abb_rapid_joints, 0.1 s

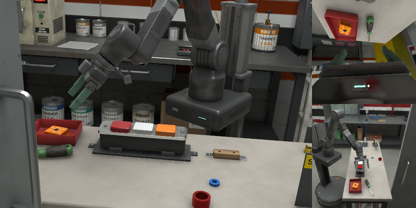R joints -1 39 97 -67 26 -84, 665 -102 169, 51 -39 -77, 61 79 0, 110. Torso joints 527. Base. Camera 1318 695 546, -75 -56 -36, -62 79 5
MoveAbsJ [-1.3,39.1,96.8,-66.6,26.0,-84.2], vmax, fine, tool0;
g_MoveTo 110.0;
Set_torso [526.7];
Set_base [0.0,0.0,0.0];

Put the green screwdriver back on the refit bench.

Stop;
